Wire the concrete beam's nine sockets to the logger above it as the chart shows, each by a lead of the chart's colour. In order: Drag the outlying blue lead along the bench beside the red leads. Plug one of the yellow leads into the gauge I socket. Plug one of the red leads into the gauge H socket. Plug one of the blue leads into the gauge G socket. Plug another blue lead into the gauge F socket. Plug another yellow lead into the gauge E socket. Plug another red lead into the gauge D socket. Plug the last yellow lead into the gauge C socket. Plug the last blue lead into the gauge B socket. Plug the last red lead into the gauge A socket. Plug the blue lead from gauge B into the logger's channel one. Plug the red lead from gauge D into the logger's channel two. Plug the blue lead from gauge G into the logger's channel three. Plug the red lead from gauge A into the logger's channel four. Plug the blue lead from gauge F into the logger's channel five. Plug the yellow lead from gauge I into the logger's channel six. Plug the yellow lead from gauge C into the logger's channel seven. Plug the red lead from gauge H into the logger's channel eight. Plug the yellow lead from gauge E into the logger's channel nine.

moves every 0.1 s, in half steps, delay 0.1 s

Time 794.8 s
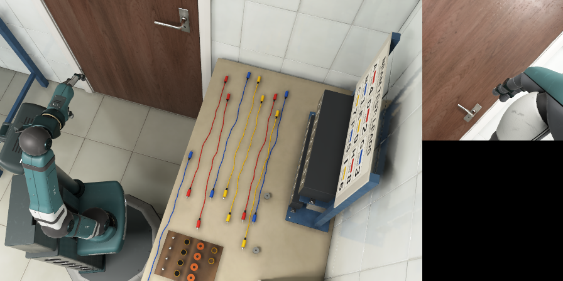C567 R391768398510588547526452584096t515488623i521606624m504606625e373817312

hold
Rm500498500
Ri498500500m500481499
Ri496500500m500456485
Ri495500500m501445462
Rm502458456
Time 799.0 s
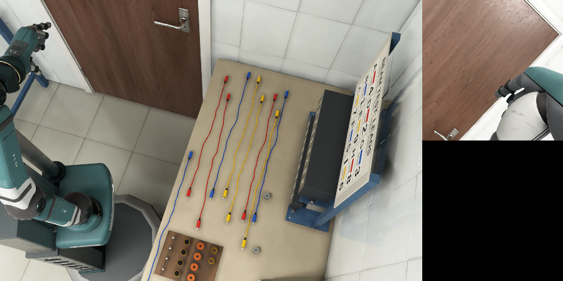C567 R391705398510588547527452584072t515488623i516605624m506544574e373757315

R500458500e500458500
R500460500e499458498
R500458500e499458498
R500456500e499458502
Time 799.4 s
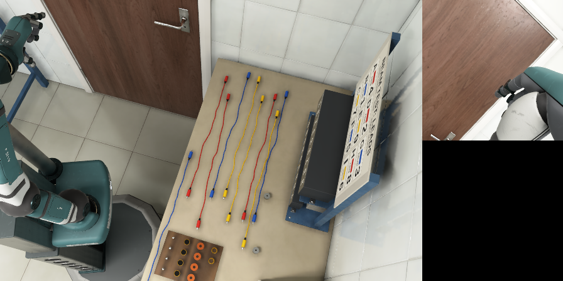C567 R391696398510588547527452584072t515488623i516605624m506544574e373748315

R500458500e500458500
R500458500e500458500
R501458498e501458498
R500458500e500458500
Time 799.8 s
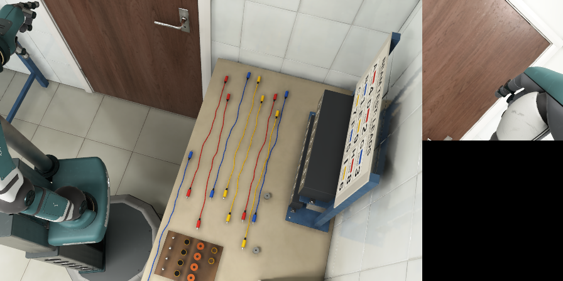C567 R391687398510588547527452584072t515488623i516605624m506544574e373738315

R500458500e500458500
R500458500e500458500
R500460500e499458498
R500462500e498460491
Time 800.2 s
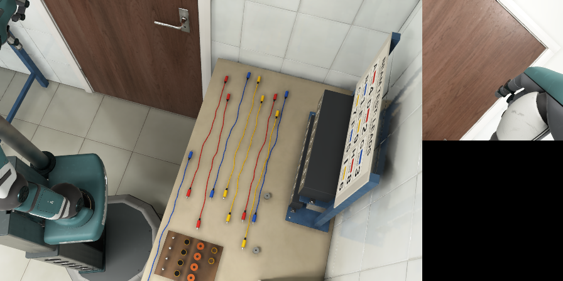C567 R391678398510588547527452584072t515488623i516605624m506544574e373729315

R501468498e495460482
R501474498e496468484
R500482500e499480496
R500488500e501490502
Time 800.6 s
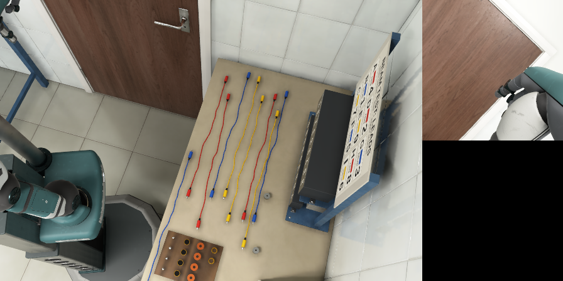C567 R391672398510588547527452584072t515488623i516605624m506544574e373721312

hold
R500498500
hold
hold
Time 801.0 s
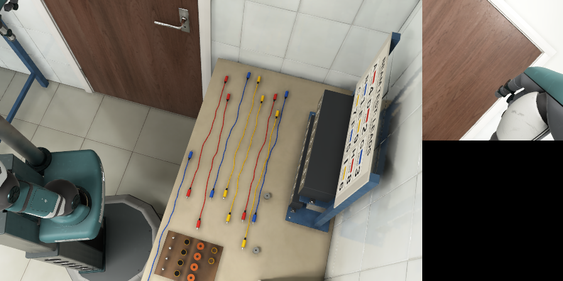C567 R391671398510588547527452584072t515488623i516605624m506544574e373720312

R507510519499502502500t500507502i499494502
R517522538499504502500t500512501i499489501
R527536559499506504500t500511501i500488501
R538548573500508506500t500510499i500489497
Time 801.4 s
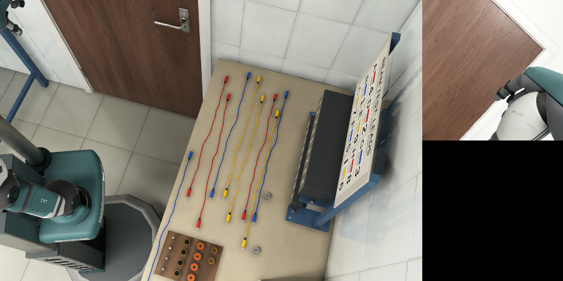C567 R394674403509588546529453583058t515497625i515596626m506544574e373720313

R546564583500512508500t500509494i500489489
R552574584500512508500t500511488i501487483
R557582580500512506500t500512484i501489486
R559588574502514507500t500510487i501490492
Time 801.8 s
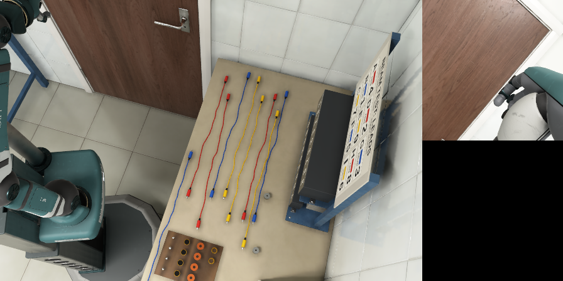C567 R403688421508589545538456581036t516510617i516579612m506544574e372720314

R559594566502514509500t501513493i501490498
R559598557502514509500i501495499
R561602552500514508500t501504499i501495500
R562606546500514508500
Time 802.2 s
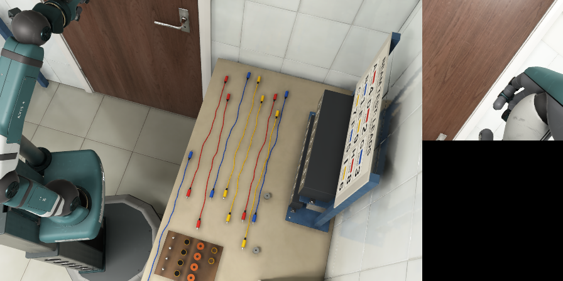C567 R415709435506589545549458577018t517523607i517570607m506544574e372719316

R562610538502514509500i500497500
R561612529502516509500t500501500
R561612521502516509500t500503500
R560614514502516509500t500504500
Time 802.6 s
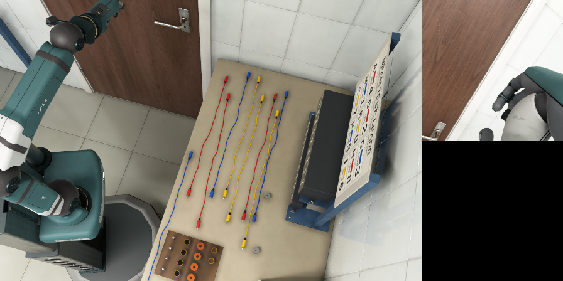C567 R428733443505589545559462571017t517524607i517567608m506544574e373719320

R560616508502516509500t500501499i500497499
R557616503502516509500t500502500i500499500
R557616495502516509500t500501499i500498499m500500499
R555618490502518509500t501500500i500501500m501500500
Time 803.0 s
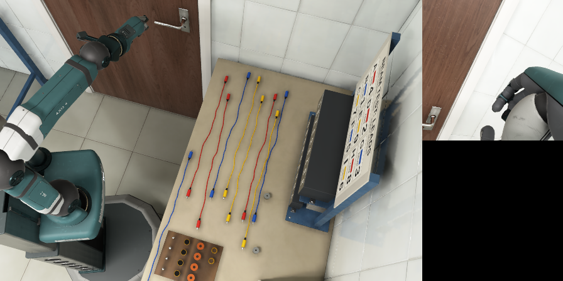C567 R440757445503589545570465563013t517526606i517566607m506544574e374718324

R554618484503518511500t501500500m500500501
R553616479503518511500i500501501m500500501
R551616472501518511500
R550616468502518509500
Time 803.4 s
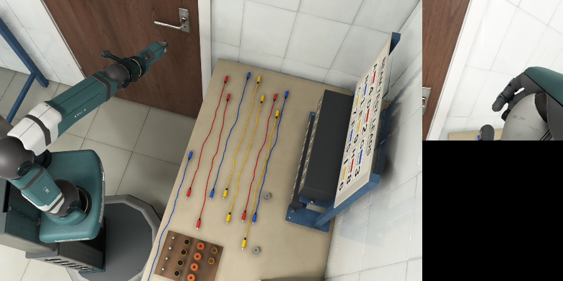C567 R450783442502588547580470552013t518527606i517567608m506543575e379718331

R547616463504520509500
R544616458503520511500
R544616454503522511500
R542614451505522512500
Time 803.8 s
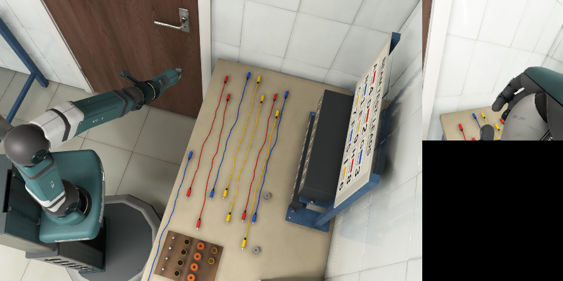C567 R460808434502587548589476540013t518527606i518567608m506543575e386719339

R539614448506522510500
R536614443504522509500
R533612440503522511500
R527612439505522512500
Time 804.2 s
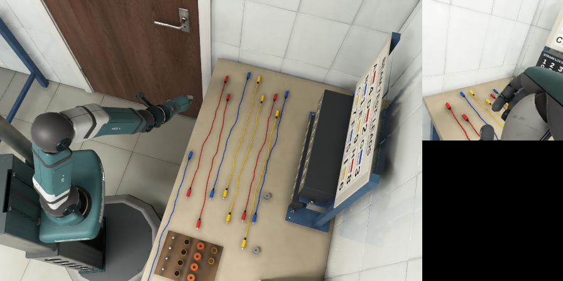C567 R467833424503586551596483524013t518527606i518567608m506543575e398723349

R522614435506522510500
R520612435506522510500
R512612433506522510500
R506612431506522510500
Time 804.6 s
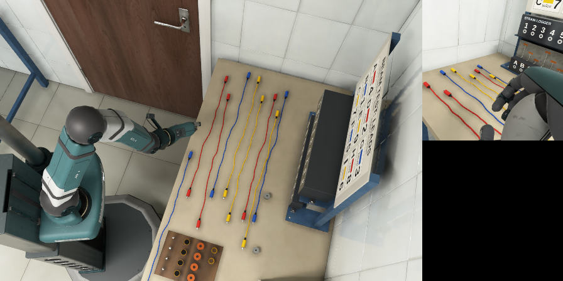C567 R471857411504584554599490507013t518527606i518567608m506543575e415733358

R498608429506522510500
R492604429504520507500
R486590436504518507500
R485574448505514505500
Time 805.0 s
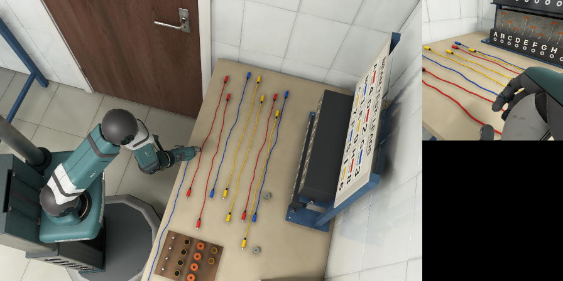C567 R470880397507582557600497492013t518527606i518567608m506543575e432749364

R486554461503510505500
R489536472501508502500
R494518484
R500506494
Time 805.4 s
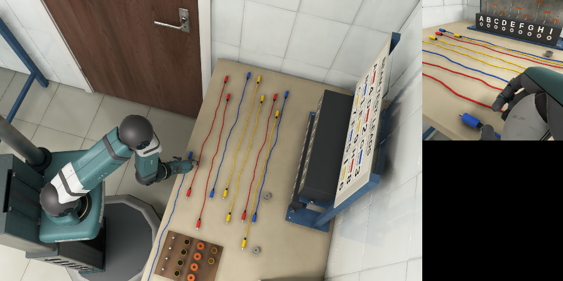C567 R467890390509581558599500485013t518527606i518567608m506543575e441761365

hold
hold
R507504512500498500500
R512512524499496502500
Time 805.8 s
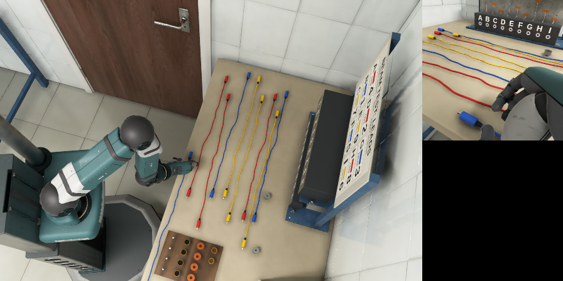C567 R468890390509581558599500485013t518527606i518567608m506543575e442762365

R516522531499494502500
R518528534
R514532525500496500500
R507534512
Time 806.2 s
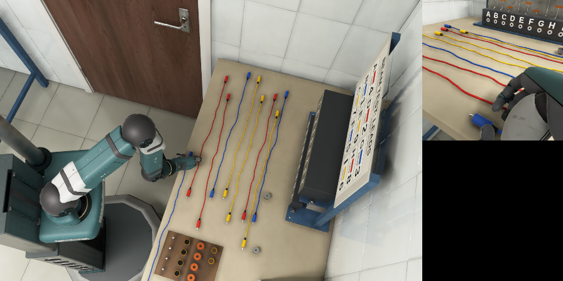C567 R471895396507581558599501488013t518527606i518567608m506543575e443766368

R503528505
R502520501
R501510498
hold
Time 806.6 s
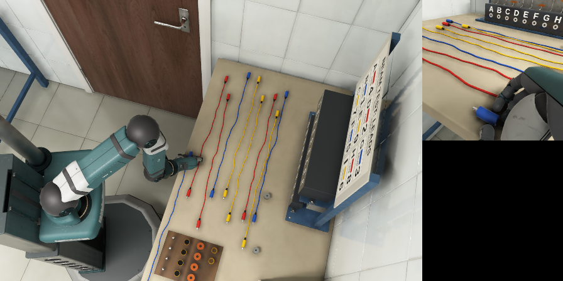C567 R472900397506581558599500489013t518527606i518566607m506543575e444772370

Rt499500500
R498504499
Ri499501501
R498502499t499501501
Rt499505501i500496501
Rt500505500
Ri501495500
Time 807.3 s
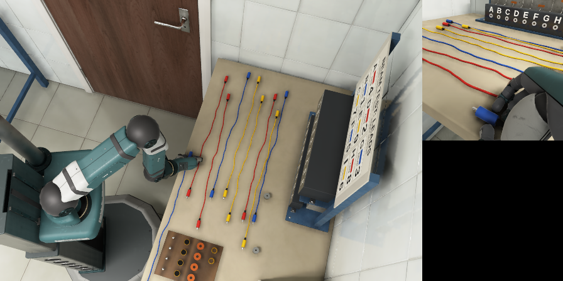C567 R472900397506581558599500489012t518528607i518566608m506543575e445772370

R500502500t500503500i501495500
Ri500495500
Ri500495500
Rt500500499i500498499
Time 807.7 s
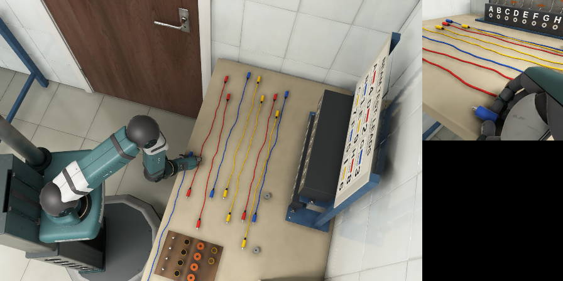C567 R472900397506581558599500489004t518532607i519560608m506543575e445772370

Rt500507496i501493496m500500497
Rt501513492i502488492
Rt501513493i502488493m500500497
Rt501510496i502489495m500500497
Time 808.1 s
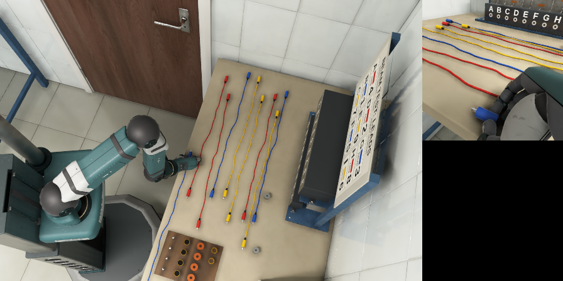C567 R472900397506581558599500489001t518534605i518558607m506544572e445772370

Rm500500497
Rt501506498i502492497m500500497
Rt501507497i502491496m500500497
Rt501509496i502489494m500500497
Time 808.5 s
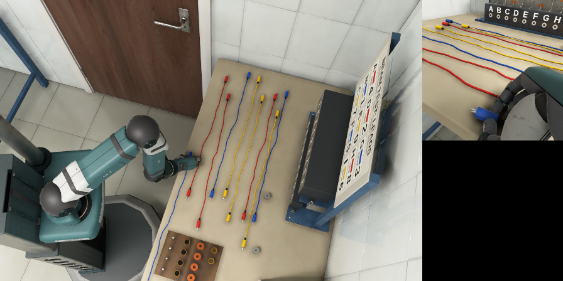C567 R472900397506581558599500489001t518535605i518558608m506544569e445772370

Rt501506498i501492496m500500497
R499496502t501508496i502490494m500500497
R501484504t501510495i502489493
R505474514501500502500t501507497i501491495m500501498
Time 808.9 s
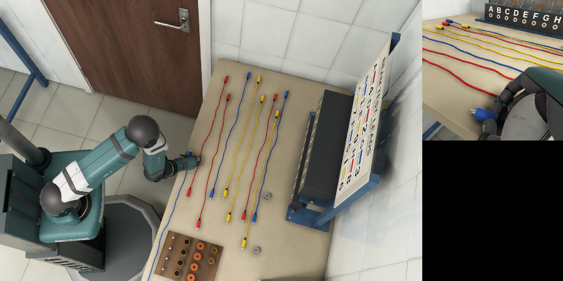C567 R472900397506581558599501489001t518534606i519557608m506544565e444771370

R513472535503498505500t501506498i501493496
R522476558503496505500m500501499
R529484578502494507500t501506497
R534488590504496509500
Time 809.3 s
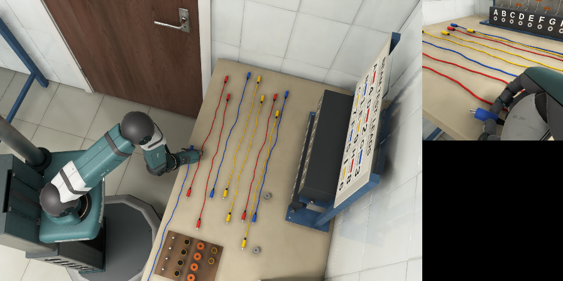C567 R474895404503580560599503490002t518534606i518558608m506545563e441766371

R536492595505498512500t501508496i502491495
R536494597503498511500t501509495i502489494
R536496597503498511500t501511495i502488493
R536498597505500512500t502513494i503487492
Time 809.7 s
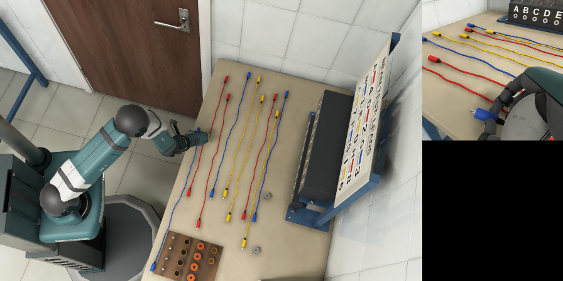C567 R482893425495579562599511493002t518535605i518557608m506545563e437766377

R538498597505502514500t502514492i503485490
R538500597503504513500t502515492
R536500597503504513500
R537502593503504511500i503484490
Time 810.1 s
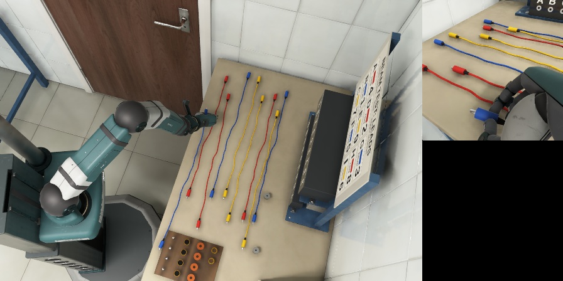C567 R489893446489576564597521492001t517535605i519557608m506545563e435772383

R534502588502502509500
R530504579502502507500
R527504569502502507500
R524506558
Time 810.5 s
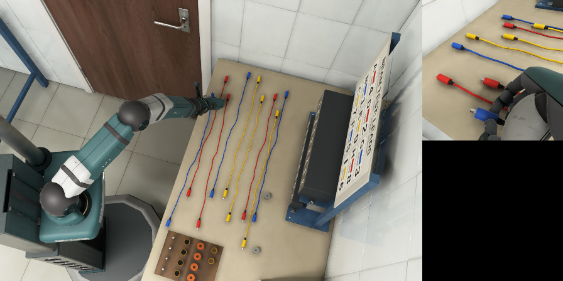C567 R496894466484574565595529491001t517535605i518557608m506545563e435783389

R520510547501500502500
R515514535501500502500
R509516519
R504514507t502514492i503485490
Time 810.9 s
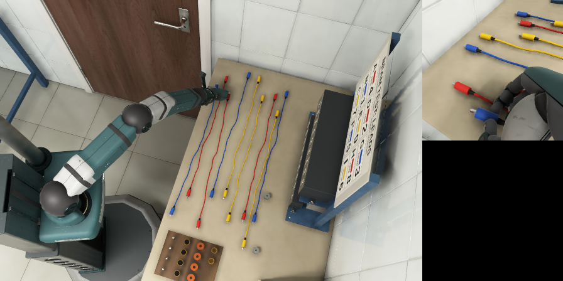C567 R500896476482574565594532490001t517535605i518557608m506545563e434795391

R502508501t502510495i502489493m500500499
Rt501507497i501491496
Ri502491496
hold
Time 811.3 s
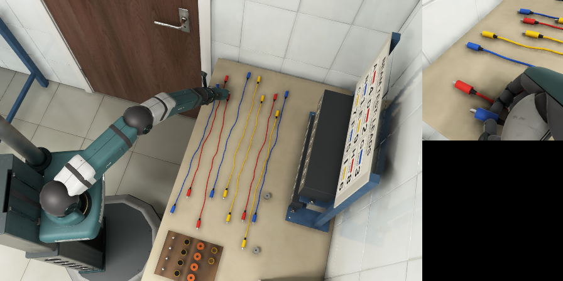C567 R501898478482573566594532490001t517535606i518557608m506545562e435798392

Rt501507497i502492495m500500501
Rt501503498i500497497m500499504
Rt500497502i499505499m500500507
Rt500494501i498508500m500499510
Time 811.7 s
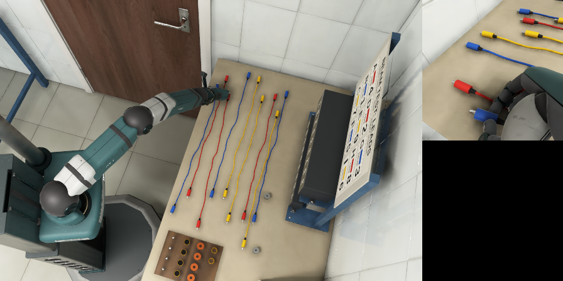C567 R501898477482573566594532490002t517534606i519558608m506545563e435798392

Rt500494501i499508500m500498506
Rt500496500i499507500m500499504
Ri499505500m500500502
R500502500499502502500i499504500m500501502
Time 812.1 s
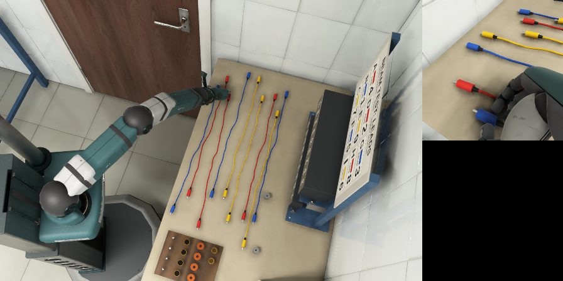C567 R501897477482573566594531490010t517528607i518564607m506543572e435798392

hold
hold
R498502501500500500500i500502501
R498500501
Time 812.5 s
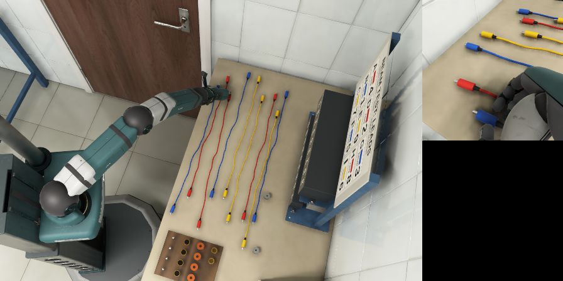C567 R501897477482573566594532490012t517528607i517566607m506543574e435798392

R499492498i499503501
R498476491t500500499i499503501m499500501
R497460472500502500500
R495454443498502499500i500498500
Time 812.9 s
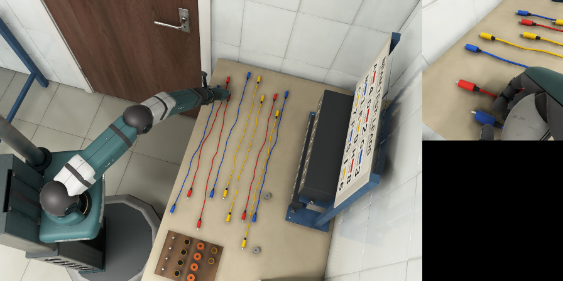C567 R501894476482573566594532490014t517528606i517569608m506544574e435791390

R491454412497502497500
R488458391495502496500m501500500
R485464380493502496500
R486468374491502495500
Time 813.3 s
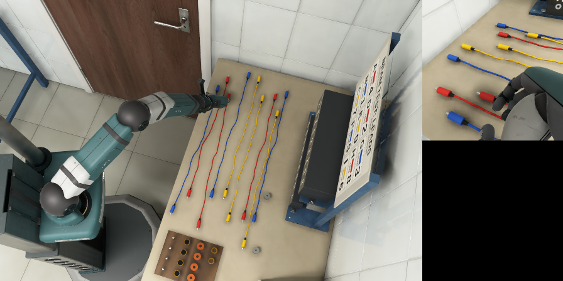C567 R499886459485575565595529487013t517528606i517568608m506543575e435775385

R486470374491502495500i500499500
R485472374491502495500
R485474374489504495500
R486474374489504495500
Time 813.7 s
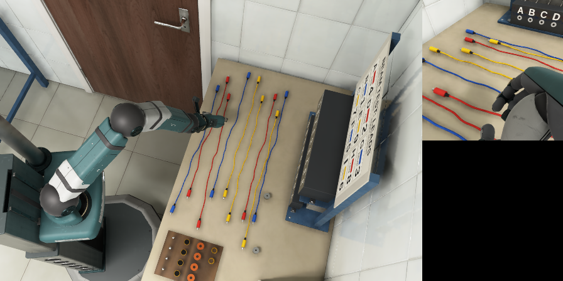C567 R496879432490579560596525483012t517528606i517567608m507543575e435759373

R486472374488504497500
R487474372486504496500
R487474372486504496500
R487474372486506496500
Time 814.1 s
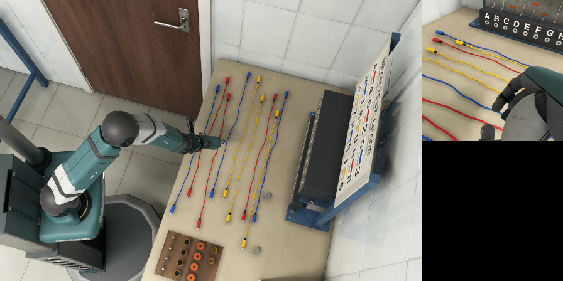C567 R493874405495584554596520479012t517528606i517567608m507543575e433747360

R487474372486506496500
R488474370486508496500
R488472370486508498500
R488472370486510498500
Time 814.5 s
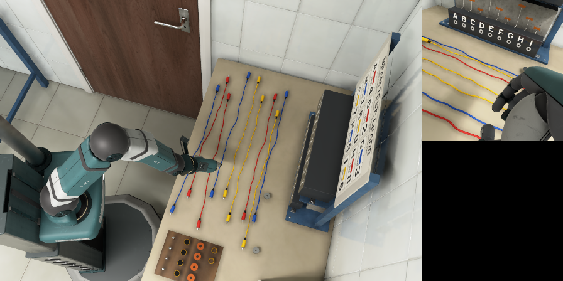C567 R490868378500589546595514472012t517528606i517567608m507543575e429738347

R488474368486512498500
R486474368485512500500
R484474367485512502500
R482472369485514502500
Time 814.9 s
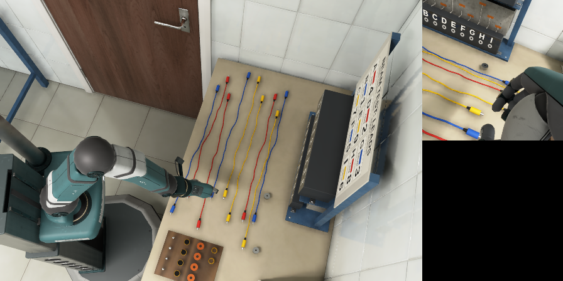C567 R487863352504593537593510464012t517528606i517567608m507543575e422731335

R480472368487516501500
R476472367487518503500
R474472367487518503500
R472472366488518505500
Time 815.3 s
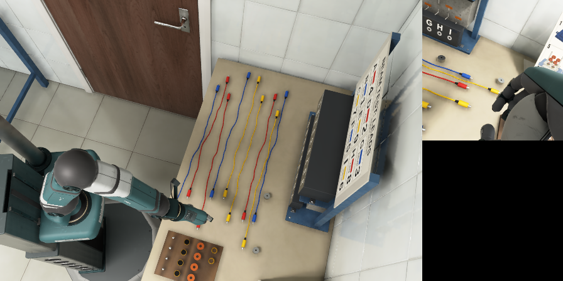C567 R482857325507596528588507452012t517528606i517567608m507543575e413726325

R470472366488520505500
R468472365489522503500
R465472368491522504500
R463472370492522506500
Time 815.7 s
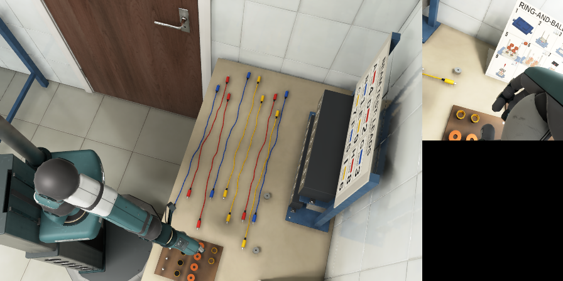C567 R476851299508598520580506440012t517528606i517567608m507543575e404723319

R463474376492520506500
R467476392493518504500
R473480410495514503500
R479486432495512503500
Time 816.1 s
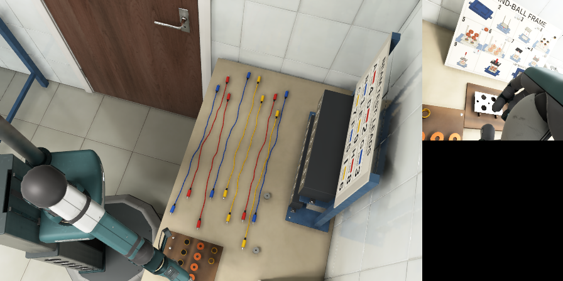C567 R470846275507599514570505429012t517528606i517567608m507543575e399722315

R484492452498508501500
R490494475
hold
hold
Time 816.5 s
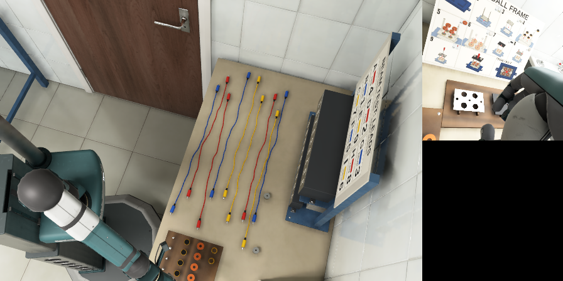C567 R467843265507599513565505424012t517528606i517567608m507543575e397722313

hold
hold
hold
R500496500
R500486500e501484498
